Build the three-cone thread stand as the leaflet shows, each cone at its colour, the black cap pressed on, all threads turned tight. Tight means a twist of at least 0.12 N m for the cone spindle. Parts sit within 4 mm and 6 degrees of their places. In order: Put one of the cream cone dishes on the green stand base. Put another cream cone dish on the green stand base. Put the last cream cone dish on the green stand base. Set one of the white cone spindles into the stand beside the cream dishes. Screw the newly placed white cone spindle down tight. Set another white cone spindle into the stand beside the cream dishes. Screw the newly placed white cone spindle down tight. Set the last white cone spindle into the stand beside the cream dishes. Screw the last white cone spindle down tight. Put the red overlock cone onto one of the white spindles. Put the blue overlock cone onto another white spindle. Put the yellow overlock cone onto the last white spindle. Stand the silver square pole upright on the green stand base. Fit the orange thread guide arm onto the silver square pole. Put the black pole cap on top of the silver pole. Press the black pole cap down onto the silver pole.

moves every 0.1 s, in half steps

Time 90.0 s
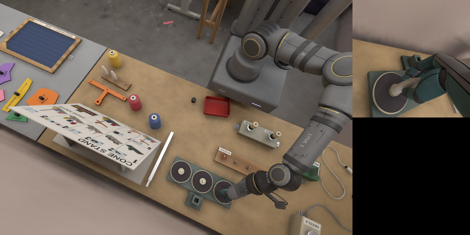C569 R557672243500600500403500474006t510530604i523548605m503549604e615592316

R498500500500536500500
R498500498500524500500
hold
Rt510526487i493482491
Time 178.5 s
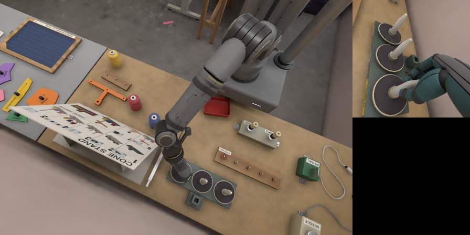C569 R516671263501600500546499411012t512526604i518550605m504551605e546578328

hold
Rt502509498i499495499m500498500
Rt502511497i499493498m500497499
R500502500500514500500
R500502498500538500500t502511497m500496499
R500502498500570500500
R500502498500600500500m500497499
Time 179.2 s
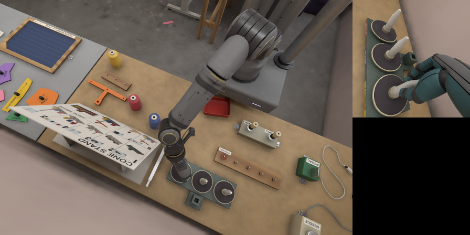C569 R516671263501600499530499405011t513526604i518549605m503550605e548576330

R500502498500620500500
R500502498500632500500
R500504500502636500500e531472511
R500502500502638500500e518486504
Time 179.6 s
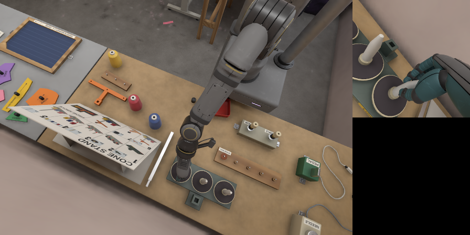C569 R516671262501600498472498404011t513526605i518549605m503550604e554569332

R498502500502638500500
R498502500500640500500
R498502500500640500500
R500502500500640500500
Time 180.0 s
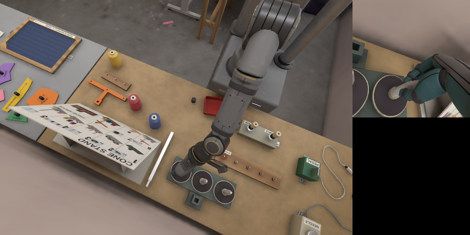C569 R515671262500600498409499459011t513526605i518549605m503550605e557570329

R500502500500638500500
R500502502500638500500
R500502502502638500500
R500502502502638500500
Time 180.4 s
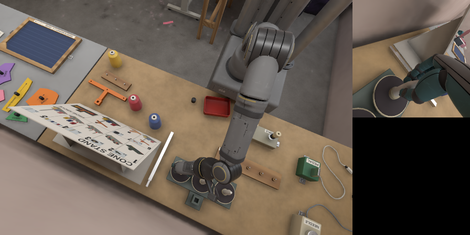C569 R515671262499600498403499525011t512526604i518549605m503550605e557580319

R502502502502628500500
R502502502500612500500
R502502502500584500500
R502502502500550500500
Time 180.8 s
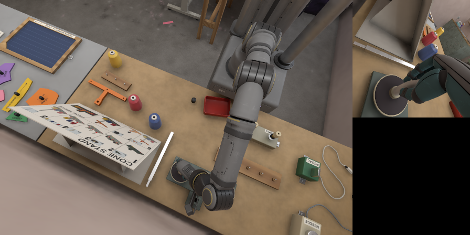C569 R515671262498600500445499584011t513527604i518550605m503551605e555596311

hold
R502502500
hold
hold
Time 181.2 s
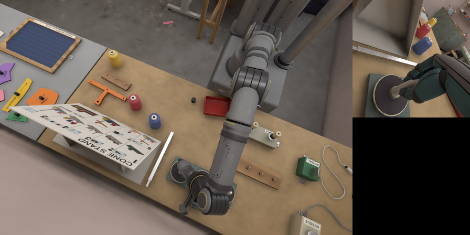C569 R515671262498600500454499589011t513527604i518550606m503551605e555599310

Rt500508497i500494498m500497499
Rt500503500i500498500m500499500
R500502500t500499500i500501500m500501500
Rt500498500
R500502500500496498500t500498500i500502500m500502500
R500502500500488498500t500497500i500502500m500503500
R500500500500466500500t500495500i500507500m500506500
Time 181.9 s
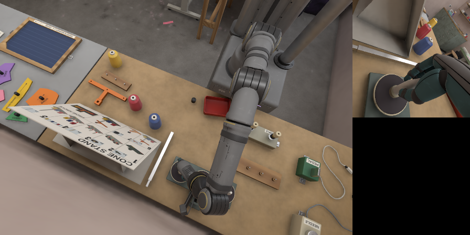C569 R515671262499600500452499588016t513525604i518553606m503554605e555599310

R500498500500440500500i499507499
R500498500500410500500i499505499m500503500
R500498500500386500500i500501500
R502498498500370498500e516398558
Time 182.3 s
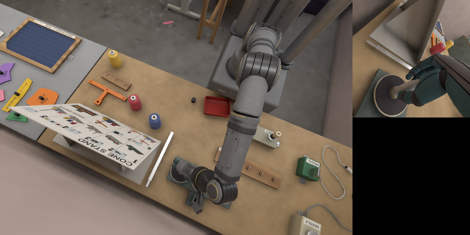C569 R514671262498600500420499560025t513521604i517559605m503558605e556587315

R504498498500362498500
R504498500500360498500
R506498503500358498500
R506500503500358498500
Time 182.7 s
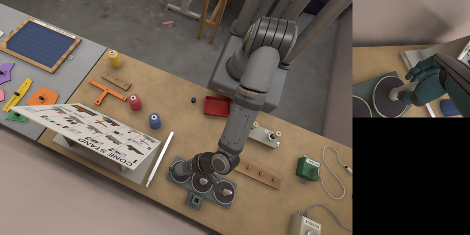C569 R515671261499600499401499487025t513520604i518558606m503558605e557573325

R506500503500362498500
R506500505500380500500
R504502504500400498500
R504504504502414498500e434508549
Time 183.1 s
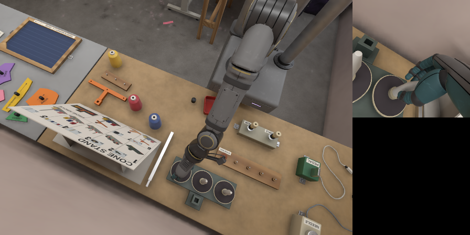C569 R515671262500600499428499430025t513520604i518558606m503558605e554568333

R502504502502422498500
R498500500500426500500
R496492498496432500500
R494488497496442500500
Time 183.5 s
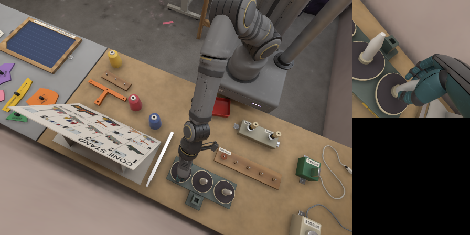C569 R516673262500600502465502406025t513520604i518558606m503558605e536575346

R496490498496452498500e406598587
R504496498498458498500e411638585
R500496500498470500500e419676584
R492492501e445648565
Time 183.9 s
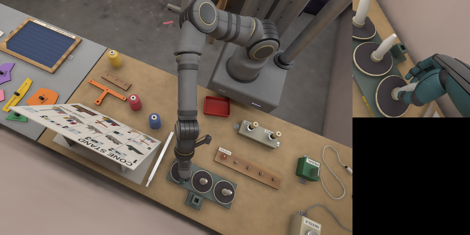C569 R517672262501600501495501400025t513520604i518558606m503558605e521595360

hold
R492494499
hold
hold
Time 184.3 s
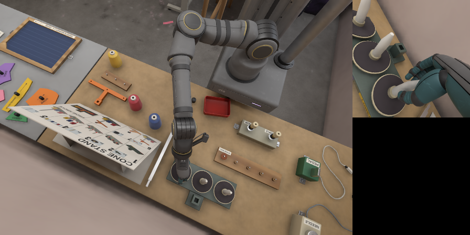C569 R515671262500600500497500400025t513520604i518558606m503558605e517606365

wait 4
R502500500
hold
hold
R500500500
hold
hold
R498500502t499503500i500495500m500497500
R496500504t499505500i500494500m500495500
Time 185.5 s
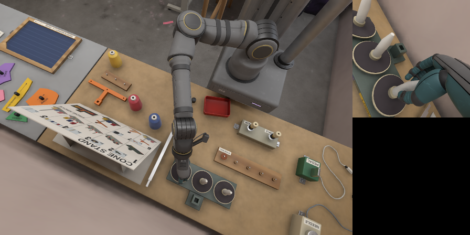C569 R516671262500600500497500400022t513522604i518556606m503557605e517606365

Ri500494500
Rt500504500i500494499m500495500
Rt500504500m500495500
R500500500500504500500t500502500i500498500
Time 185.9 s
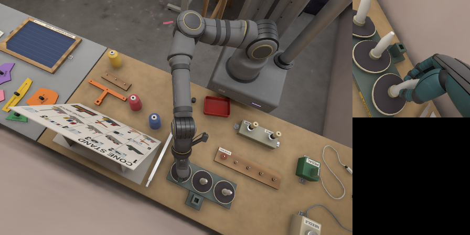C569 R515671263500600500496500400013t512525605i518552606m503551605e517606365

R500500500500526500500t500503499i499496499m500500499
R500500500500554500500t501507498i499494498m500500499e509458487
R500502500502586500500e511460475
R500500500500610500500t501508498i500493498m500498499
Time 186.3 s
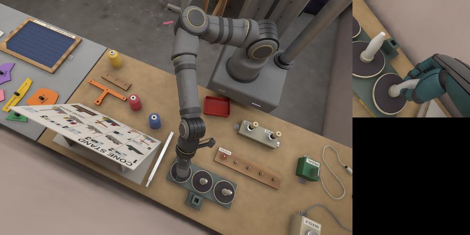C569 R515671263500600501466501406012t512527604i518552606m503552605e518602363

R498500500498628500500i500492498m500497499e515478437
R498498498498638502500t502508498i499491497
R498498498498642502500t503509498i499490497m501496499e523502400
R498498500500642504500
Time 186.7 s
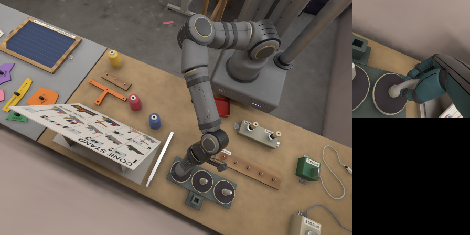C569 R515671262501600500411501454011t512527604i518550605m503550605e521599352

R500498500500642502500t503510497e534530389
R500498500500642502500m500498499
R502500502502642502500i499493498
R502500502502638502500t503512496e559538396
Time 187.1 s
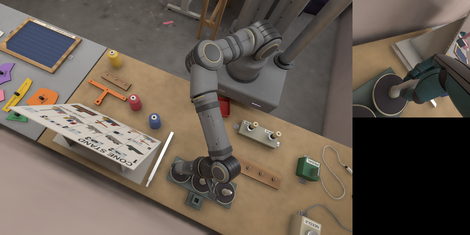C569 R515671262501600499405501531011t512526604i518550606m503550605e527604334

R502500502502624500500e566518404
R502500502502604500500t503511497i499492497e565508422
R502498500500570500500
R502498500500538502500
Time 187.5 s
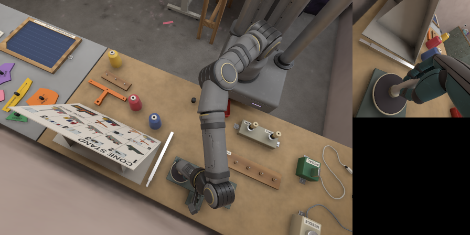C569 R515671262500600500433500574011t512527604i518551606m503550604e537606321

hold
R502498500500504500500
hold
hold
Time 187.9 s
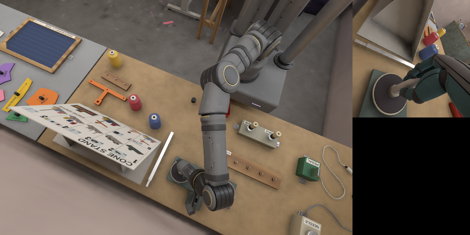C569 R515671262500600500439500579011t513527604i518551606m503551605e538607319

hold
Rt501505499i499495499m500499500
Rt500501500i500499500m500499500
Rt500499500i500501500m500501500
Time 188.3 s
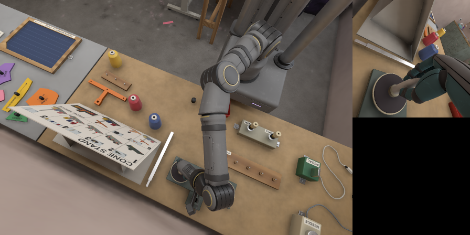C569 R515671262500600500439500579012t513527604i518552606m503551605e538607319

R500500500500496500500t500498500i500501500m500502500
R500500500500492500500t500498500i500502500m500503500
R498500502500486500500t500497500i500502500m500503500
R498500502498466500500t500496500i499506499m500505500
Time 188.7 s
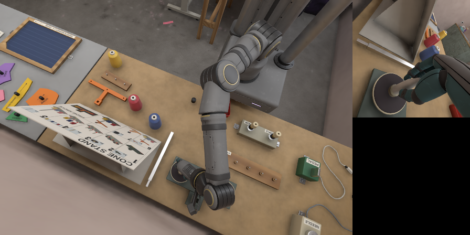C569 R515671262500600500435500576018t513524604i519555606m503554605e538606320

R498500500498442500500t500496500i499505499
R500498500500412500500i499503499
R500498500500388500500
R500498502500372500500m500501500
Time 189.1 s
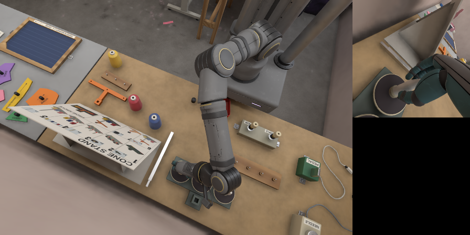C569 R515671262500600500407500536025t513521604i518558605m503558605e533599327

R502500504500364498500
R502500504500362498500e461454604
R504500502500362500500
R502498502500362500500
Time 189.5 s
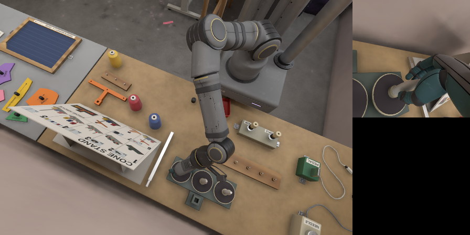C569 R515671262500600500408500461025t513521604i518558605m503558605e527591343

R502498502500364500500e474490598
R502498502498370500500
R500498500498378498500
R498496498496392500500
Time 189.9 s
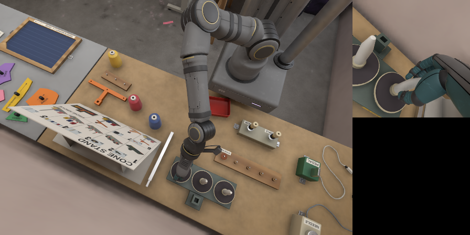C569 R516671263501600502457502410025t513521604i518558605m503558605e523590357

R496496496496406500500e471556543
R494496495496426500500e465590543
R496498498498452500500
hold
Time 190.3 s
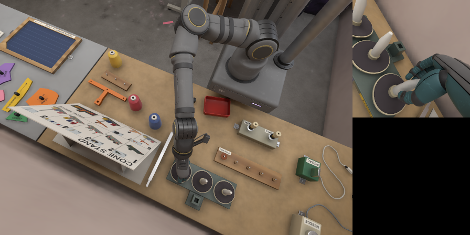C569 R515671262500600500494500400025t513521604i518558605m503558605e519600363

R498498500
hold
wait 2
Rt500502500i500499500m500499500
Rt500505500i500493500m500495500
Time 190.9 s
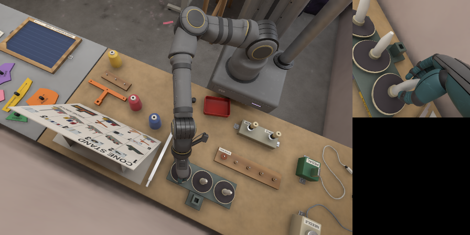C569 R515671263500600500496500400025t513521604i518558605m503558605e518602364

Ri500490500
Rt500505500i500495500m500495500
Rt500504500i500495500m500495500
R500500500500504500500t500499500i500500499m500495500
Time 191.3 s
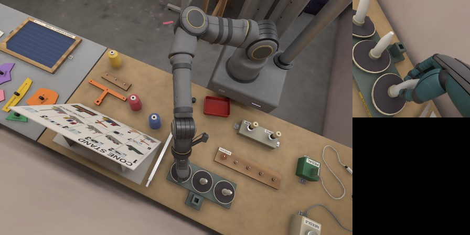C569 R515671263500600500496500400014t513525605i518552606m503552605e518602364

R500500500500524500500t500503499i500496499m500500499e506474497
R500500500500550500500t501507498i500494498m500500499
R502500502500578500500t501510497i500493498e521440472
R502500500500596500500t501507498i499494498
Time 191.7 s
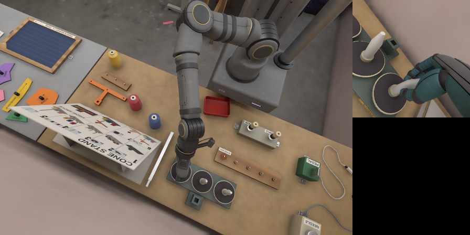C569 R515671263500600501468501405012t512527604i518552605m503552604e520596362

R500500500498610500500t502507498i499493498m500499500
R500498500498620500500m500498499e521482432
R498498500498628502500t503508498i499491497m500497499
R498498500498632502500e524512408
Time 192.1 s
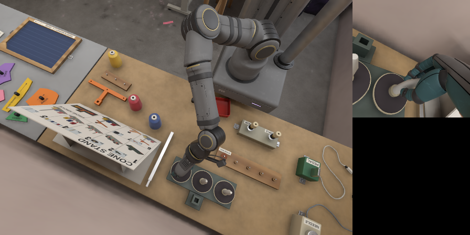C569 R515671263501600500417501445012t512527604i518551605m503551604e524592352

R500498500500632502500
R500498500500632502500t502510497
R502498500500630502500m500499500e537540401
R502498500502630500500t502509498i500493498
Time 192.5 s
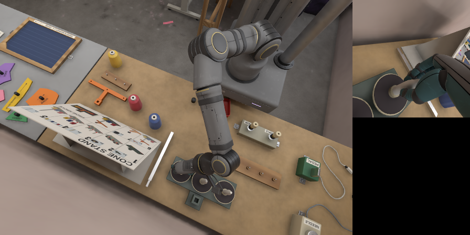C569 R515671262501600499401501515012t512527604i518551605m503551604e528596336

R502500500502630500500i500492498
R502500502502630500500t503510497
R502500502502618500500t504510497
R502500502500602500500
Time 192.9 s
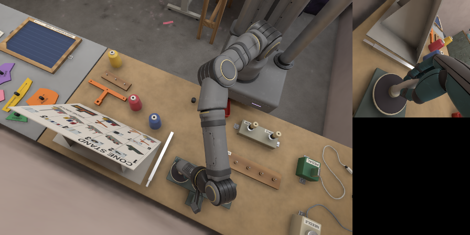C569 R515671262500600499434501575011t512527604i518551606m503551605e536605322

R502500500500570500500
R502500500500540500500t503508497
hold
Rt502509497
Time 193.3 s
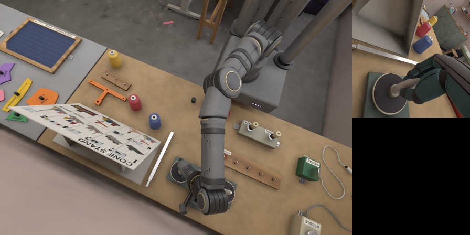C569 R515671262500600499454500589011t513527604i518551606m503550605e540610317

Ri499491497
hold
Rt501506499i499494498
Rt500501500i500499500m500499500
Rt500499500i500501500m500501500
Rt500499500i500501500m500502500
R500500500500496500500t500498500i500502500m500503500
R500498500500494500500t500497500i500502500m500503500
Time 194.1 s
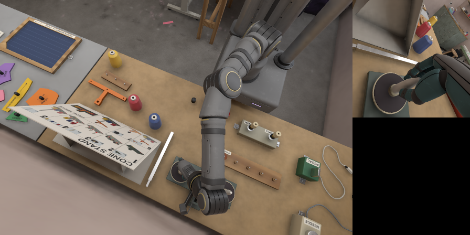C569 R515671262500600499454500589016t513525604i519554606m503553605e541610317

R500498502500484500500t500495500i500506499m500505500
R498498502500464500500t500497500i499506499m500505500
R498500502500440500500t500498500i499503499
R498498502500412500500t500499500
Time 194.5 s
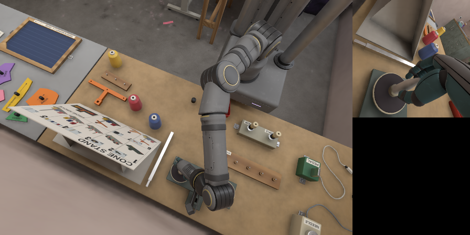C569 R515671262500600499440500580024t513522604i518559605m503557605e538607320

R500498502500392500500
R500498502500380500500i500499500
R500498502500374500500
R502500502500372500500
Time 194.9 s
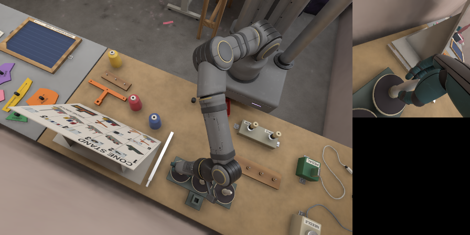C569 R515671262500600499404500529024t513521604i518558605m503558605e532597331

R502500502500372500500
R502500502500372500500
R502500502500372500500e472472596
R502498502500372500500
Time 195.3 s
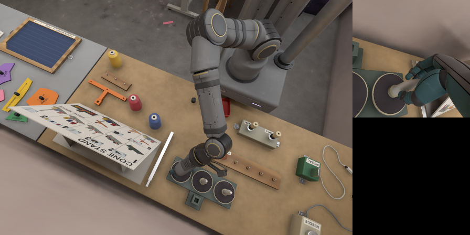C569 R515671263500600500413500451024t513521604i518558605m503558605e527589345

R502498502500374500500e477498586
R500498500498378500500
R500498500498386500500e478526560
R496496498496398500500
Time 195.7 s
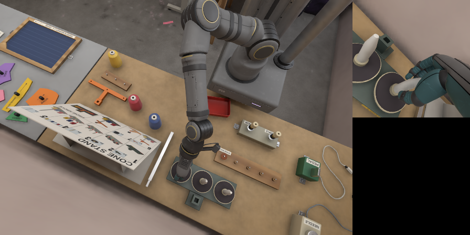C569 R516671263500600501463501407024t513521604i518558605m503558605e523589358

R496496496496412500500
R496496496496438500500
hold
hold
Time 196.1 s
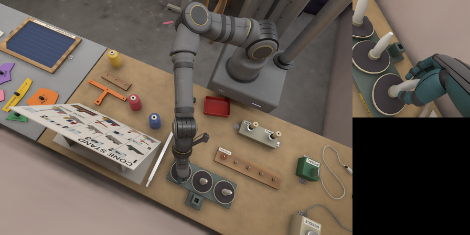C569 R515671263500600500494500400024t513521604i518558605m503558605e519598363

hold
R500500500500498500500
hold
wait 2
Rt500504500i500496500m500496500
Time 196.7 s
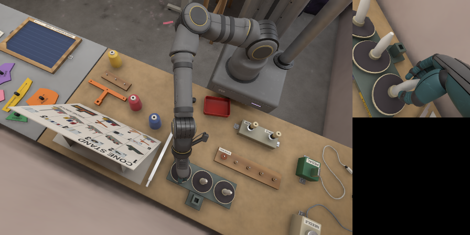C569 R515671263500600500496500400024t513521604i518558605m503558605e519599363

R500500500500502500500i500490500m500491500
Ri500495500m500496500
Rt500503500i500495500m500496500
Rt500503500i499500500m500497500
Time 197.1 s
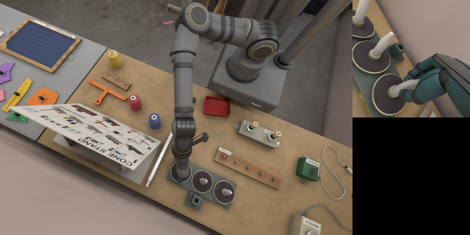C569 R515671263500600499495499400014t513525604i518552606m503552605e519598363

R500500500500504500500t500503500
R500500500500524500500t500502499i500497499m501500500
R500500500500548500500t500505498i500494498m501500499e525438472
R500500500502574500500t501506498e530434465
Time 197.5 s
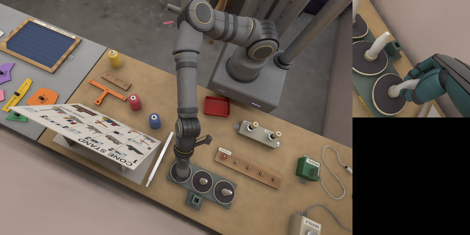C569 R515671263500600500480500402013t512526604i518551605m504552605e521594361

R500500500500590500500i500494498m500498499e527452459
R500500500498604502500t502506499m500497499
R498498500498616502500t502507499i499493498m500496499e521486438
R498498498498624502500t502507498i499492498m500495499
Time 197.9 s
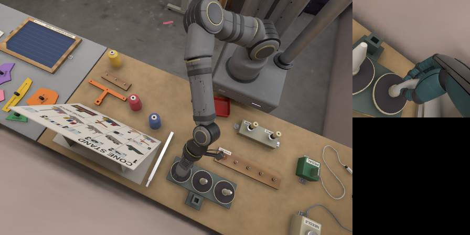C569 R515671263500600500430500429012t512527604i518551605m504552605e525588354

R498498498498630502500t502508498
R498500500500632502500e526526404
R500500500500632502500m500497499
R500500502500630502500t502510497i499494498
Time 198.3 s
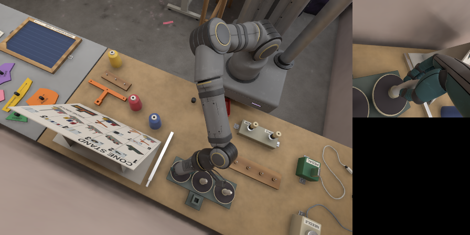C569 R515671262500600499400500494011t512526604i518550605m503550605e529591339

R502500502500630502500
R502500500502630502500
R502500500502630500500e545574414
R502500500502620500500
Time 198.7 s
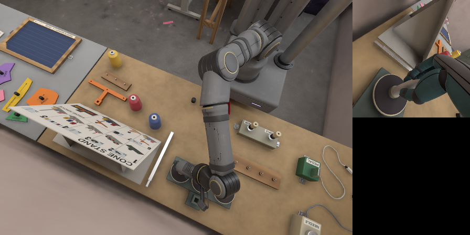C569 R515671262499600500416500555011t512527604i518550605m503551605e535599325

R502500502500604500500
R502500502500578500500
R502500502500546500500
hold
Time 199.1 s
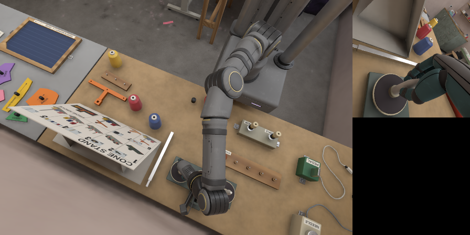C569 R515671262499600500453499588011t513527604i518551605m503550605e541608316

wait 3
Rt500507498i500494498m500498499
Rt500502500i500498500m500499500
Rt500499500i500501500m500501500
R500498500500496500500t500499500i499501500m500502500
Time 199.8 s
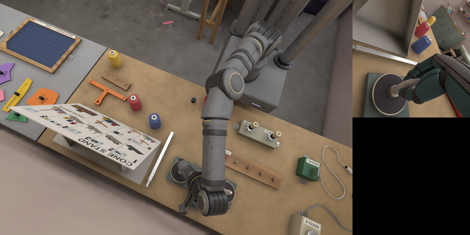C569 R515671263499600501455499589013t514526604i518552606m503550605e542609316

R500500500500492500500t500498500i499502500m500503500
R498500500498486500500t500498500i500502500m500503500
R498500500498468500500t500495500i500506499m500506500
R498498500500446500500t499496500
